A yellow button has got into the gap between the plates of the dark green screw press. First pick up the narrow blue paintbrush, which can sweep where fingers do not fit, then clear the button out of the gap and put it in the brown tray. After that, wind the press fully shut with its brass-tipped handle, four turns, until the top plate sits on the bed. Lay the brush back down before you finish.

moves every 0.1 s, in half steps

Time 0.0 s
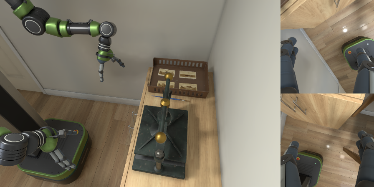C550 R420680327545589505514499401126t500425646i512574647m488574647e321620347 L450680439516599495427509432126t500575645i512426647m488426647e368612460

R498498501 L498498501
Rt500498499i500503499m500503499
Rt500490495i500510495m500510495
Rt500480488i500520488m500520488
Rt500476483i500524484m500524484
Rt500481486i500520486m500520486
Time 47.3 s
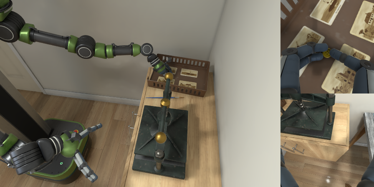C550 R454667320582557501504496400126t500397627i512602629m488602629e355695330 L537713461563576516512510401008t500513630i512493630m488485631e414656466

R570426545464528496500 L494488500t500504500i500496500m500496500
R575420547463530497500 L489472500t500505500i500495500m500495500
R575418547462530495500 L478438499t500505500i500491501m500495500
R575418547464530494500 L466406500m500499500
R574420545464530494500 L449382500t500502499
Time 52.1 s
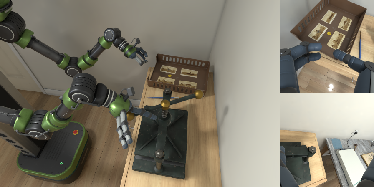C550 R496636324570534438460446426126t500401630i512602629m488602629e387667350 L500678460576564509513499401023t500520629i512481631m488481631e385693467

R502508651t500495496
R539508648t500495495
R575504628t500494494
R604502603t500494494
R623502562t500494495
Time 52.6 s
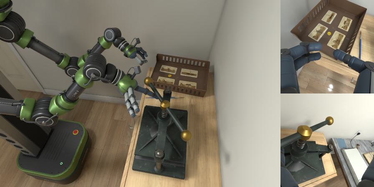C550 R503637349570534437461444427126t500400629i512602629m488602629e390662364 L500678460576564509513499401023t500520629i512481631m488481631e385693467

R632500524t500493494
R627500479
R614502439t500497497
R588502402 L497498499
R560504374t500500499
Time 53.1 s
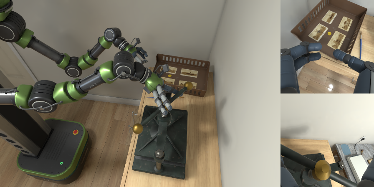C550 R526637349570534437462444427126t500394624i512602629m488602629e399636362 L500678460576564509513499401023t500520629i512481631m488481631e385693467

R524504355t500501500
R488504345t500501501
R450504350
R413506366t500498498 L496496495
R383510396
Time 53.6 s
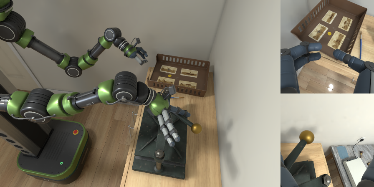C550 R527637321570534438460446426126t500395625i512602629m488602629e399638348 L500678460576564509513499401023t500520629i512481631m488481631e385693467

R363514433t500501500 L497498499
R356514478
R354516521
R369516561
R388514596t500495495 L497496499
